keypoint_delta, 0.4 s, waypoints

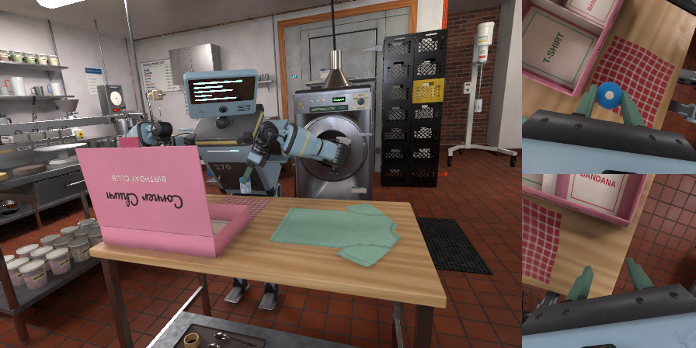R -440 284 1260, 4 98 -20, -98 0 -18, 60. L -83 286 1107, -50 87 6, 13 1 99, 41. Base. Camera 436, -2 24 97, 100 7 0

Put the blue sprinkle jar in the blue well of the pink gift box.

R500500500500500500500500500 L352499447489499472509500490
